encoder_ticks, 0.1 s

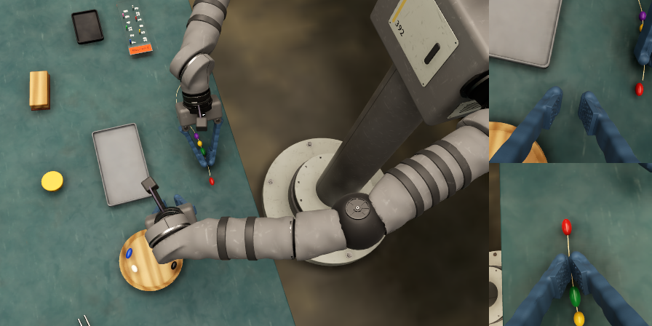R joints 66 29 -81 87 -110 68 -56, 555 9 18, 2 55 -84, 100 -3 0, 0. L joints 84 18 -106 41 -70 85 -102, 672 104 49, -13 -53 -84, -99 2 14, 20. Camera 752 478 1203, -22 -34 -92, -94 33 10
2796,2376,1125,3040,794,2821,1410,0,3000,2254,839,2511,1249,3015,887,20

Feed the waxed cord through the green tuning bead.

2796,2376,1125,3040,794,2821,1410,0,2999,2254,839,2510,1249,3016,887,20
